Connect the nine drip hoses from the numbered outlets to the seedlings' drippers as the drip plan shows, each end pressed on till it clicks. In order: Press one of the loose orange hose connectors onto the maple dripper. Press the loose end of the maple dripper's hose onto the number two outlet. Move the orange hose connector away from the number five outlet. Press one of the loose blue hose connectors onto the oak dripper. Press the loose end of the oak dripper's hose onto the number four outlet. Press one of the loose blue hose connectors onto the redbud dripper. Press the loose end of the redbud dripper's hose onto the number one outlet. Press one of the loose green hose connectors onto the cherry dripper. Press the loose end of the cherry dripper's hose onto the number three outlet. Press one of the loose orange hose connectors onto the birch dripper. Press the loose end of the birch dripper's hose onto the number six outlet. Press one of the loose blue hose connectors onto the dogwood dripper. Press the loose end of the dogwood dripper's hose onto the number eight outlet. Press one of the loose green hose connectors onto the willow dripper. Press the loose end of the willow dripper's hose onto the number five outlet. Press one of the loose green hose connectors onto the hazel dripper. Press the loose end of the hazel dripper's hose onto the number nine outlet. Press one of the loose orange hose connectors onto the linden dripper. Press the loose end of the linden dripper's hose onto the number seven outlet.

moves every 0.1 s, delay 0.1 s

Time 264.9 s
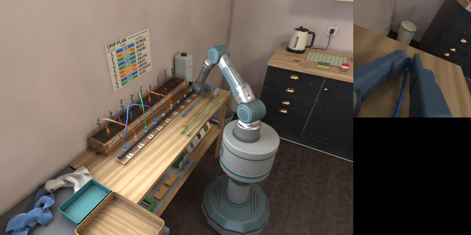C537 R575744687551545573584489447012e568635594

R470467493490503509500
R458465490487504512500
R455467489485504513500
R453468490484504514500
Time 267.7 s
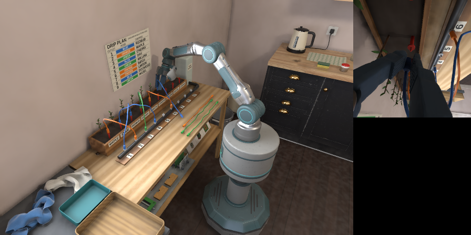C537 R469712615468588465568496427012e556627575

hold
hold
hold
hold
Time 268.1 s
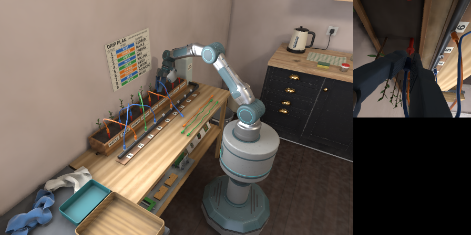C537 R469713615468588466568496427012e556627575

hold
R501499498
hold
hold
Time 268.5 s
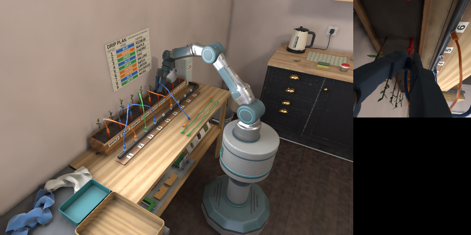C537 R469713615468588466568496427012e556627575

hold
hold
hold
hold
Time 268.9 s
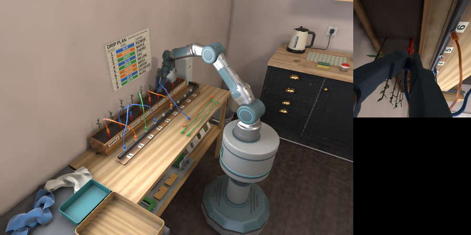C537 R469713615468588466568496427012e556627575

hold
R501500499500500501500
R501503499
R501504499
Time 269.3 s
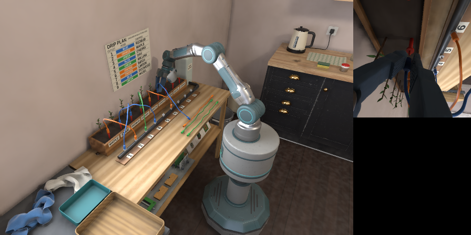C537 R469714615468588465568496427012e556627575

R501504499
R501504499501500501500
R501505499
R501504499
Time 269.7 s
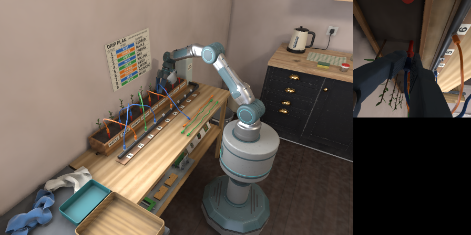C537 R469716615467588466568497427012e556627575

R501504499
R500505500
R500506500
R500507500
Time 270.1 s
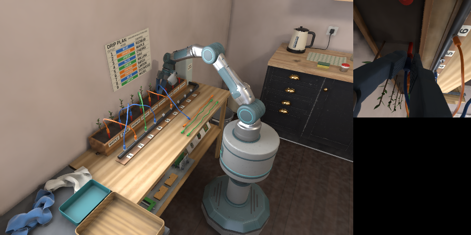C537 R469718615467588466568497427012e555628576

R500509500
R500510499500500499500
R500509499
R500511499
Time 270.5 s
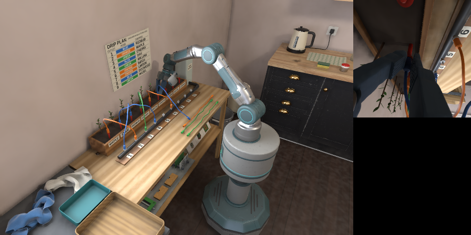C537 R469719615466588465568497427012e555629576

R500499499
hold
hold
hold
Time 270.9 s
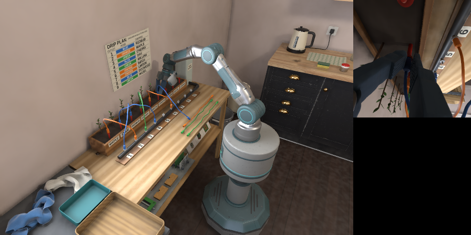C537 R469719615468588465568496427012e555629576

hold
hold
R500498500
R500497500
R500496500
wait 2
R501498499500500500500
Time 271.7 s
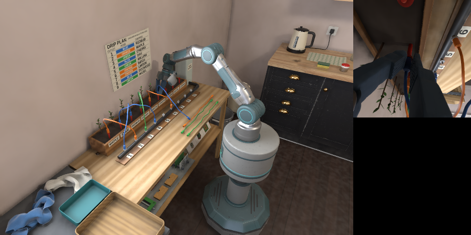C537 R469719615468588465569496427012e555628576

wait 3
R501498499500500500514
R501498499500500500512
hold
hold
R503497501
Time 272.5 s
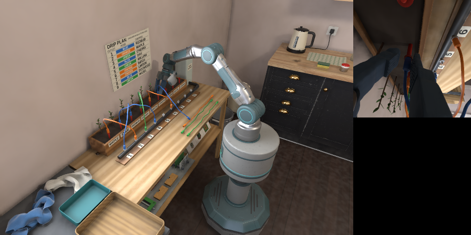C537 R469719615468588465569496427024e555628576

R509494506501501501500
R517491510501501500500
R526489511501502498500
R534489506502503494500
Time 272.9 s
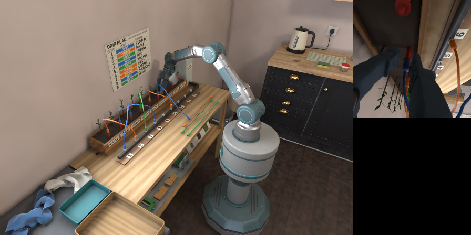C537 R474717618468588466568497427024e559626576

R544492497504505489500
R549496486505506486500
R549504476505507484500
R546511470505507484500
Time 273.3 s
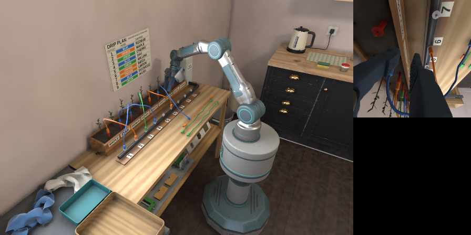C537 R491715616479594473561491421024e567616569

R542516466505507484500
R540517464505507484500
R539518463505507484500
R539518463505507484500
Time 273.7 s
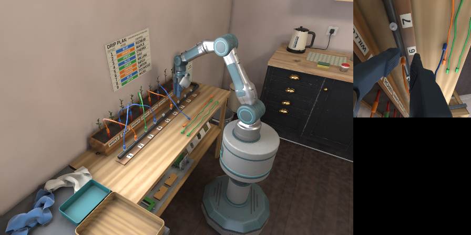C537 R508722603497598481549485414024e571609559

R539518463504507484500
R537519464504506485500
R532521467504506486500
R525524471504505488500
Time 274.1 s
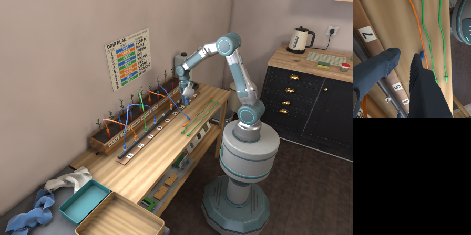C537 R523730588516598487537482409024e571607552

R516525477503504491500
R508524483501503493500
R502521490501502495500
R499516494
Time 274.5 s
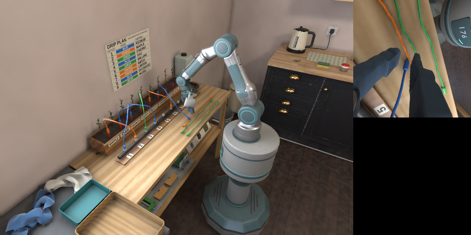C537 R529741580527596489530481406024e565610553

R499508497
hold
hold
R498502497500499500500
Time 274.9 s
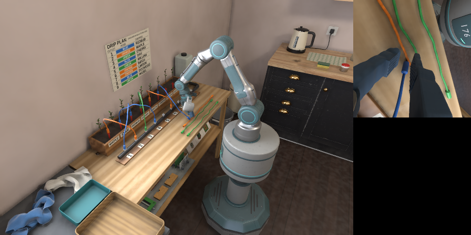C537 R528744579528595489529481406024e563611553

R495506495499497499494
R492509494499497499500
R492509495499498499500
R493506495500499500500
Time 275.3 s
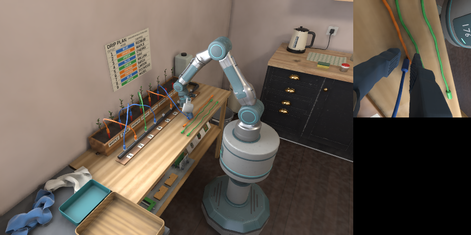C537 R526747578530595489531480407019e560613553

R495504496
hold
R500500499
hold
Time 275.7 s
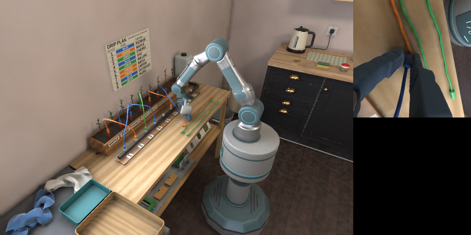C537 R524749577530595490532480408018e557615553

R500499499500500500482
hold
hold
hold
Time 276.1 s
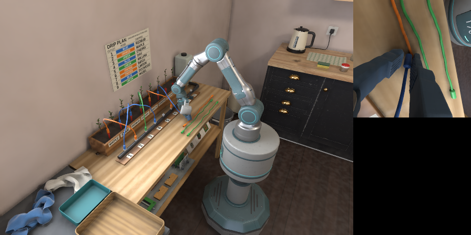C537 R523749576530595489532479408013e557615553

hold
hold
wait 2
R501489499500500501500
R500478497500500502500
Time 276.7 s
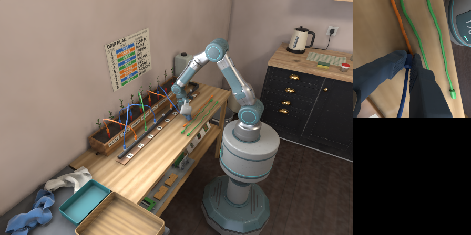C537 R523749576530595489532479408012e558614553

R496465492499500507500
R491457488498500512500
R488450487497501516500
R487449489497501518500
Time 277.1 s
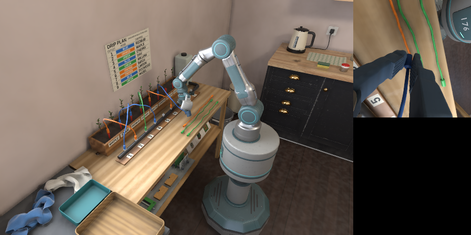C537 R521734573518598488535482408012e572605546

R485448497496501519500
R484448506496501520500
R484449516496501520500
R486450523497501519500
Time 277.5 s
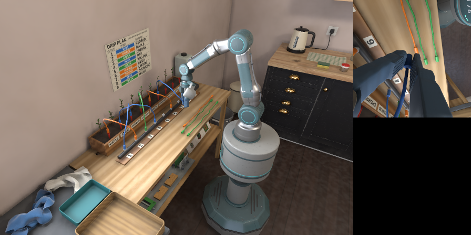C537 R515713573491598483537488408012e589598539

R488453530497501518500
R492458535498501516500
R499468543498501513500
R506478549499501510500
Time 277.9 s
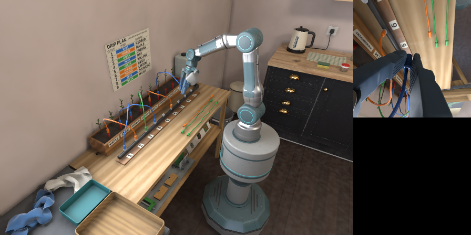C537 R510695586468592480539493408012e594597540

R512491552499500506500
R516501552500500503500
R517510551
R516516550
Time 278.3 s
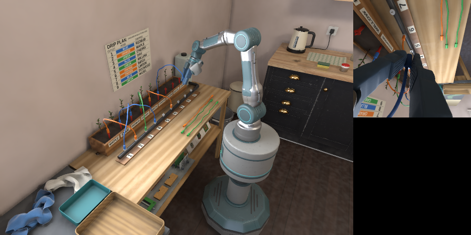C537 R515692605461589478540495408012e593599548

R511525547
R507532543
R501539538
R498542533
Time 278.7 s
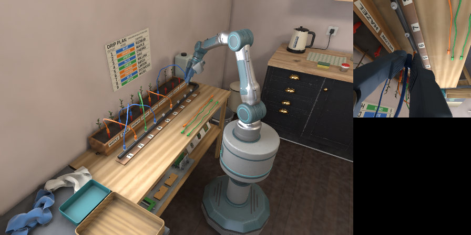C537 R520703627461589478540494408012e586608567

R496544528
R497542523
R498537515
R498530509
